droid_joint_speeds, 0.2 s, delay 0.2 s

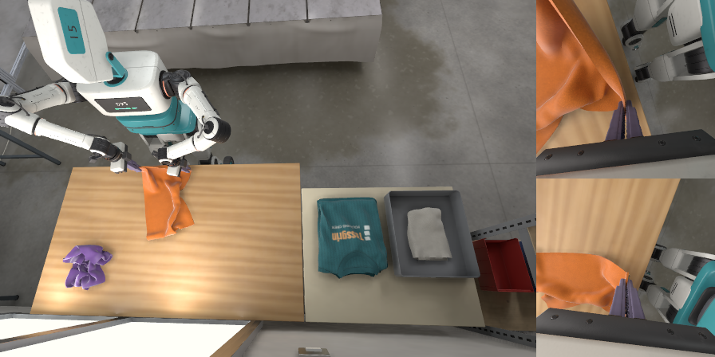R joints 131 12 -130 120 -57 46 162, 323 -47 145, -5 6 -100, -99 -14 4, 3. L joints 100 37 -126 126 -92 61 -17, 287 153 35, -15 -1 -99, -97 20 15, 5. Torso joints 379. Base. Camera 844 684 1316, -36 -8 -93, 0 100 -8

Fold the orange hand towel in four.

[0.23, 0.17, 0.10, 0.02, 0.14, 0.22, -0.07, 1.00, 0.38, 0.18, 0.24, 0.14, 0.25, 0.23, 0.10, 1.00, -0.001, 0.000, 0.000, 0.00]
